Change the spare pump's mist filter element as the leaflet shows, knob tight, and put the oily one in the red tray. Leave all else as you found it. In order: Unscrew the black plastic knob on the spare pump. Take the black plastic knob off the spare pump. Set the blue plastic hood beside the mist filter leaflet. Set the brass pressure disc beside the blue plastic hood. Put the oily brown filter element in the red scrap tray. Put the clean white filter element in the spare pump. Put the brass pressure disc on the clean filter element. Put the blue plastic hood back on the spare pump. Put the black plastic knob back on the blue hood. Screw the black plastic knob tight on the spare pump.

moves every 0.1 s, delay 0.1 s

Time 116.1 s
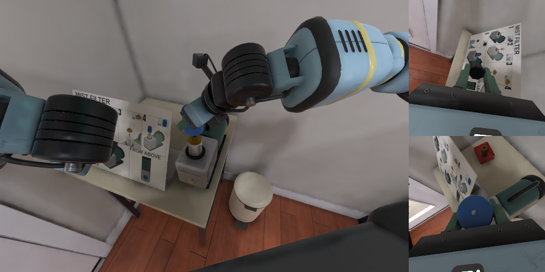C546 R490569333450576542564501577055e594524309 L433570310443567547527461588030e396505262 E488546

R501521498
R500523499
R500525499e498511503
R500524499e498510503
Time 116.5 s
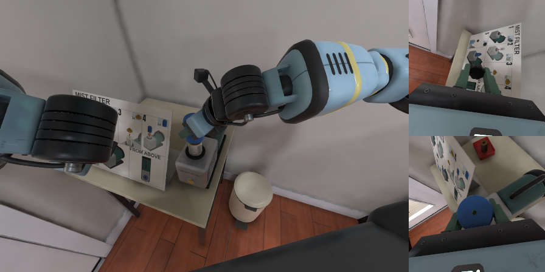C546 R490579332450576542564501577055e594530310 L433570310443567547527461588030e396505262 E488546

R500520500
R500514500
R500507500
hold
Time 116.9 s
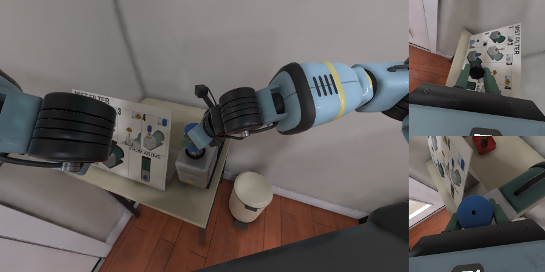C546 R491586331450576542564500577055e594533311 L433569310443567547527461588030e395505261 E488546

hold
hold
R500501500
R500503500
R500505500
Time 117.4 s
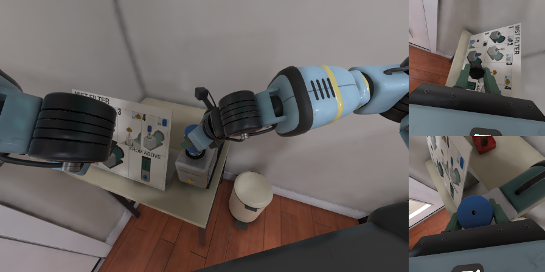C546 R490587331450576542564500577055e594533311 L433569310443567547527461588030e395505261 E488546

R500505500
R500505500
R500506500
R500506500
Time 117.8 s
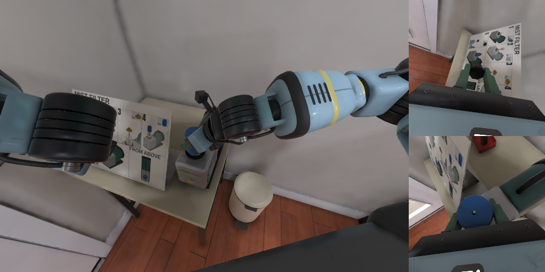C546 R490590331450576542564500577055e594535311 L433569310443567547527461588030e395505261 E488546

R501505500
R501505500
R500505499
R500505499
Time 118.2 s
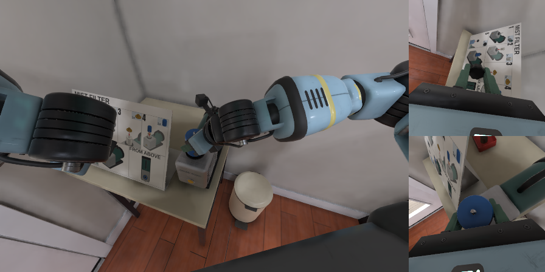C546 R491591332450576542564500577055e594536311 L433569310443567547527461588030e395505261 E488546

hold
hold
R500500500
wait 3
R500500500500500500521
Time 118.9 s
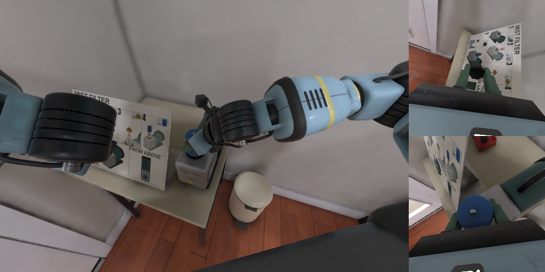C546 R490591332450576542564500577055e593536311 L433569310443567547527461588030e395505261 E488546

hold
hold
hold
R502497498 L503500501499500500500
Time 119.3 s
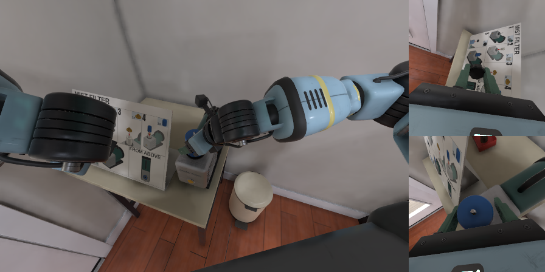C546 R490592332450576542564500577076e593536311 L433569310443567547527461588030e395505261 E488546

R508491494 L509501502495501499500
R513484489 L518501505492501497500
R517476486501498501500 L528500507488501495500
R521470488502496503500e531486484 L537497509486502494500
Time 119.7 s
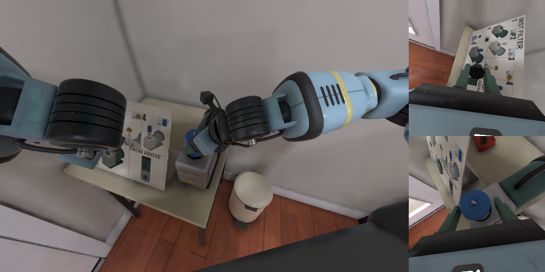C546 R494586328450576542564500577076e597535310 L439569311445573542527468591030e398505264 E488546

R528465492503493505500 L544494511485504493500
R534463495504490506500 L549490512485505491500
R540467496503490505500 L551488513485505490500
R544472495502492504500 L551486514486505490500
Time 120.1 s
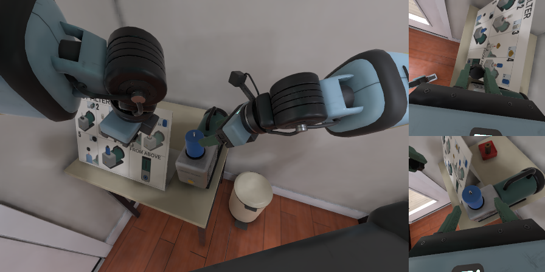C546 R508572325440570539555501584076e614531300 L459567316457587526529487595030e410507272 E488546

R547478493501493502500 L550486514487505489500
R547481492500494501500 L548488514489506488500
R544483492500494501500 L544493514490507487500
R536485493500495501500 L538498513492507487500
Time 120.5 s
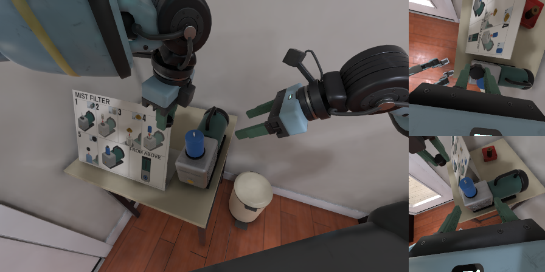C546 R530561321433566533545501589076e637536275 L482561323477597509538501593030e427511280 E488546

R526488495500496500500 L529505511494506488500
R515492497500497500500 L520512508495505489500
R506497500 L513521505496505489500
L509525503497505490500
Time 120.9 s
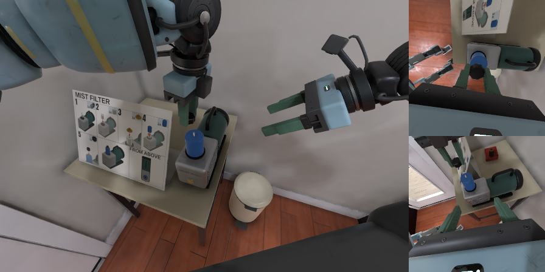C546 R538557320431565530541501591076e642539268 L492566327495600502546501589030e430518284 E488546

R500500500 L504523501498503494500
L501516500
L500508500
L500502500500500500500
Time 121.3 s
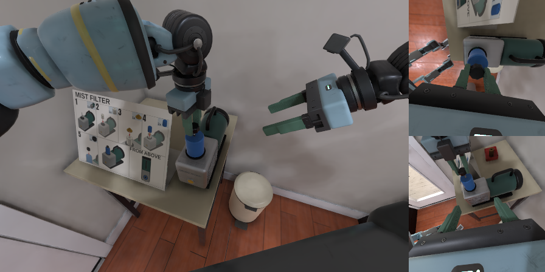C546 R538557320431566530541502591076e642539267 L494573327500600500548500588030e429523285 E488546

hold
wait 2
L500501500
L500502500
L501504501
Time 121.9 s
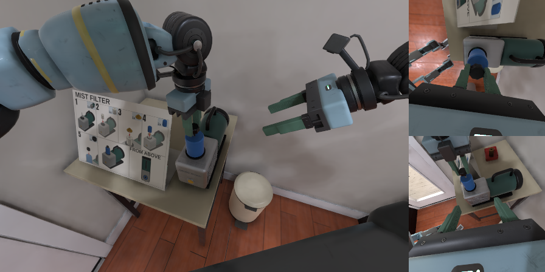C546 R538557320431566530541502591076e642539268 L494574327500600500548500588030e429523285 E488546

L501505501
L501505501
L500505500e499499499
L500504500
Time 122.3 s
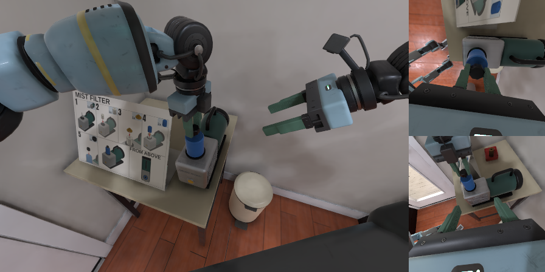C546 R538557320431566530541502591076e642539268 L494575328500600500548500588030e429524285 E488546

L500504499
L500503499
L500500500
L500500499
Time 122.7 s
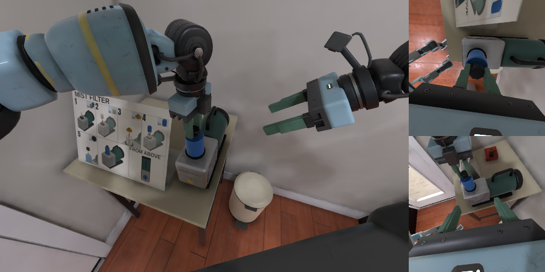C546 R538556320431566530541502591076e642539267 L494576328500600500548500588030e429523285 E488546

hold
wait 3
L500500499500523500500
L500500499500547500500
L500500499500555500500
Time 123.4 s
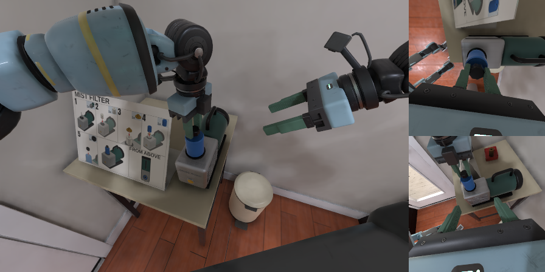C546 R538556320431566530541502591076e642539267 L494576327500600500567500574030e429524285 E488546

L500500499500555500500
L500500498500556500500
L500500498500556500500
L500500498500556500500
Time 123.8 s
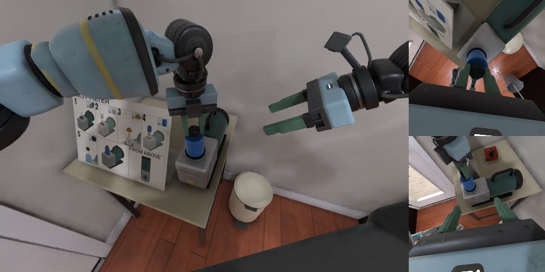C546 R538556320431566530541502591076e642539267 L494576328500600500599500511030e428527285 E488546

L499500498500556500500
L499500498500556500500
L499500498500556501500
L499500499500556501500
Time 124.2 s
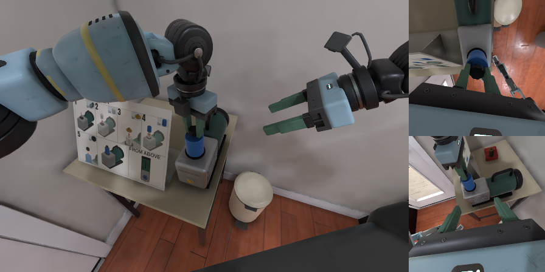C546 R538556320431566530541502591076e642539267 L494576327501600500575500434030e428529286 E488546

L498500499500556501500
L498500499500556501500e500499500
L498500499500556501500
L498500500500556501500
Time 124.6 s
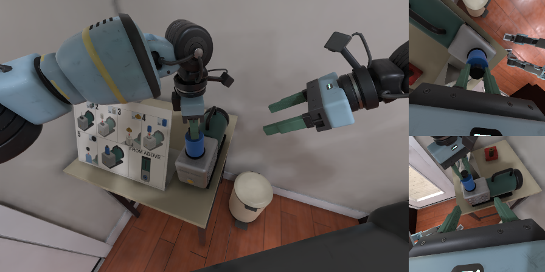C546 R538557320431566530541502591076e642539267 L494576327501600500490500400030e428531286 E488546

L498500500500555501500
L498500500500555501500
L498500501500556501500
L499500501501556501500
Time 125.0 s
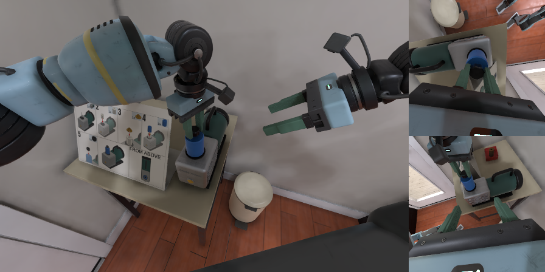C546 R538557320431566530541502591076e642539267 L494577327501600500426500432030e428533287 E488546

L499500501501555500500
L499500501500555500500
L499500501501555501500
L500500501501555500500
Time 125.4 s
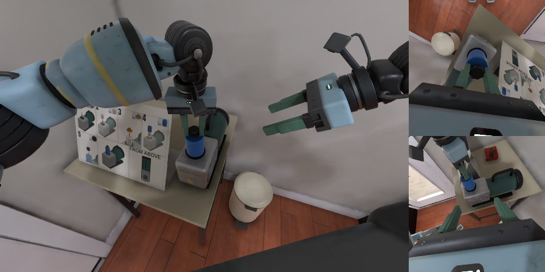C546 R538557320431566530541502591076e642539268 L494577327500600500402500520030e429535287 E488546

L500500501500552500500
L500500501501532500500
L501500501501511500500
hold
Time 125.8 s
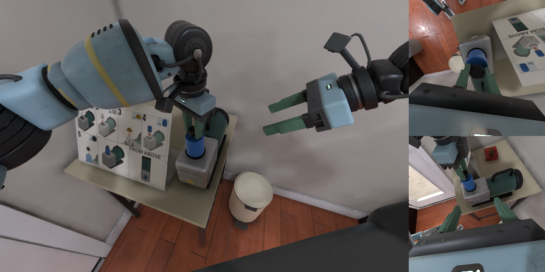C546 R538557320431566530541502591076e642539268 L494577327500600500429500571030e429535287 E488546

hold
L501500501500500500513
hold
hold
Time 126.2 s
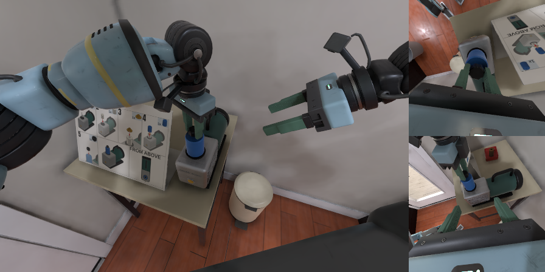C546 R538557320431566530541502591076e642539268 L494577327500600499430501572043e429535287 E488546

hold
L500500499501496500500
L500500500501477500500
L499500500500456500500
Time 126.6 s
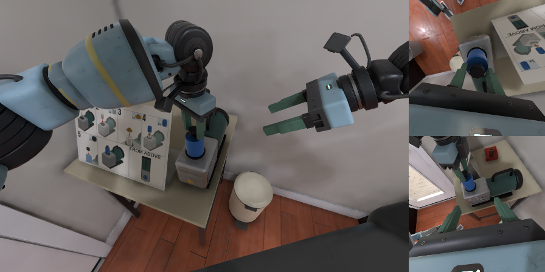C546 R538557320431566530541502591076e642539267 L494577327500600500429500570043e429535287 E488546

L499500500500446500500
L500500500500445500500
L500500500500445499500e500495500
L500500500500444499500
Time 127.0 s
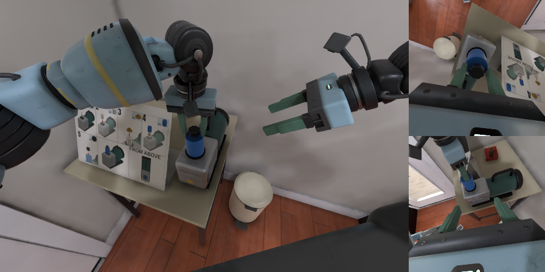C546 R538557320431566530541502591076e642539268 L494577327500600500400500494043e429534287 E488546

L500500500500444500500
L500499500500445500500
L500500500500445500500
L500500500500445499500
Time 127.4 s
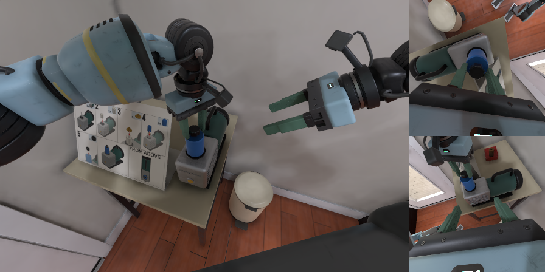C546 R538556319431566530541502591076e642539267 L494576327500600500438500422043e429532287 E488546

L500500500500445499500
L499500500500444500500
L500500500500444500500
L500500500500445500500
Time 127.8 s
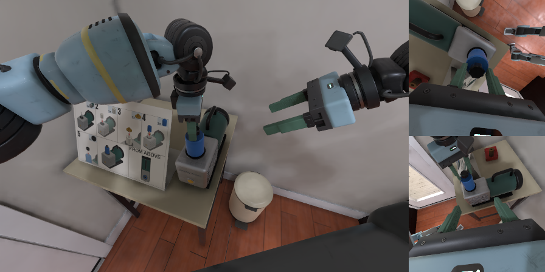C546 R538556319431566530541502591076e642539267 L494576327500600500517500401043e428531286 E488546

L500500500500445500500e501492499
L500500500500444500500
L500500500500444500500
L500501500500445500500
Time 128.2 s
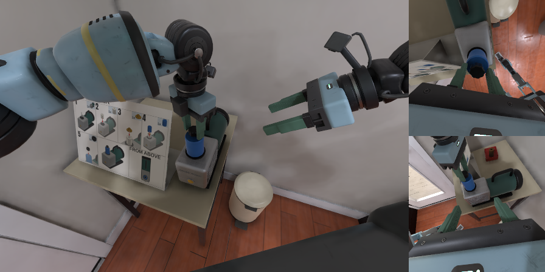C546 R538557320431566530541502591076e642539268 L494576327500600500585500447043e429529286 E488546

L500500500501445500500
L500500500501445500500
L500500500500445500500
L500500500500444500500
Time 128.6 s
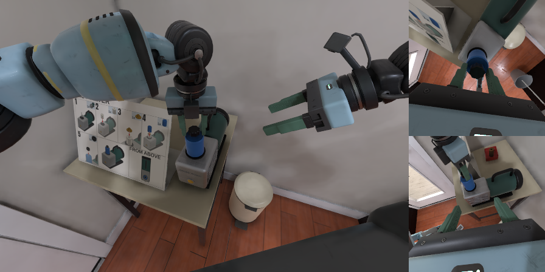C546 R538557320431566530541502591076e642539267 L494577327500600501599500516043e428527286 E488546

L500500500500445500500
L500500500500445499500
L500500500500445499500
L500500500500448500500
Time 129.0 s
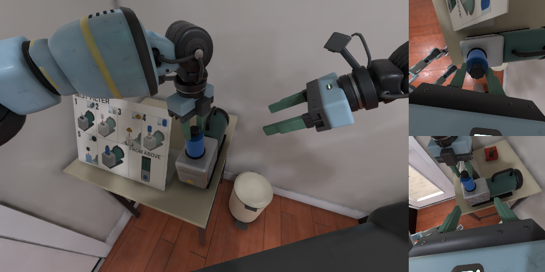C546 R538557320431566530541502591076e642539267 L494577327500600500554500584043e429525285 E488546

L500500500500467500500
hold
hold
hold
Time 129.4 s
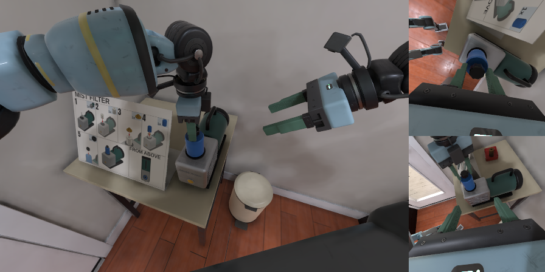C546 R538557320431566530541502591076e642539267 L494577327500600500507500600043e429523285 E488546

L500500500500500500460
L500500500500500500460
L500500500500500500460
L500500500500500500469
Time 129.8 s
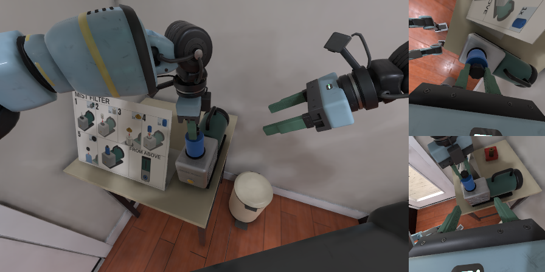C546 R538557320431566530541502591076e642539267 L494577327500600500507500600031e429523285 E488546

hold
hold
L500500500500513500500e500497499
L500500500500535500500
L500500499500550501500
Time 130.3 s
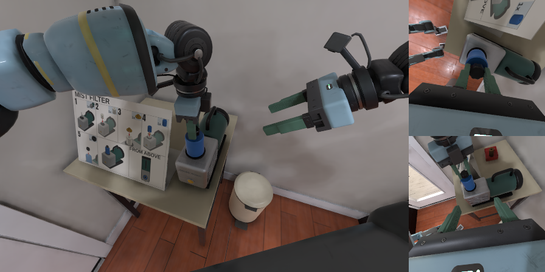C546 R538557320431566530541502591076e642539267 L494576327500600500531499595030e429523285 E488546

L500500499500555501500
L500500499500555501500
L500500499500555501500
L500500499500556501500
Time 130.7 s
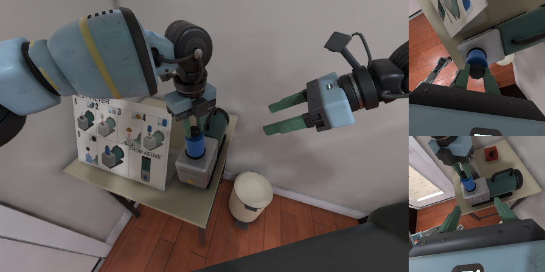C546 R538556320431566530541502591076e642539267 L494576327501600500591499542030e428526285 E488546

L500500499500556501500
L499500499500555501500
L499500499500555501500
L499500499500556501500
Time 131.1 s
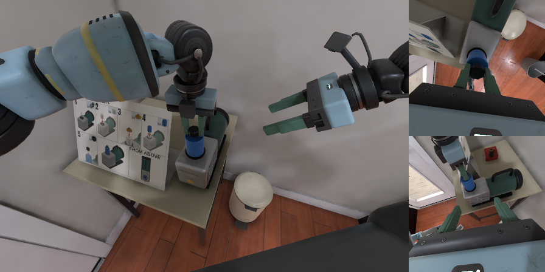C546 R538556320431566530541502591076e642539267 L494577327501600500596499470030e428528286 E488546

L499500499500556501500
L499500499500556501500
L499500499500555500500
L499500499501555500500
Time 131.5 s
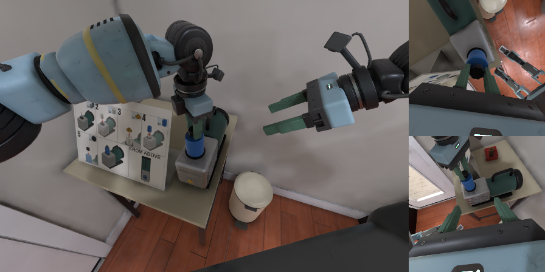C546 R538556320431566530541502591076e642539267 L494577327500600500541499409030e428531286 E488546

L499500500501555501500
L499500500501556500500e499500500
L499500500501556500500
L499500500501555501500
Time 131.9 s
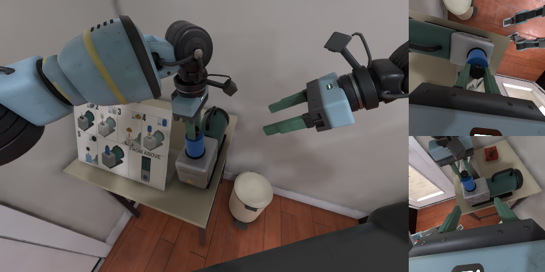C546 R538556320431566530541502591076e642539267 L494577327500600500451500413030e428532287 E488546

L499500500501555500500
L499500500501556500500
L499500500501555500500
L499500500500555500500
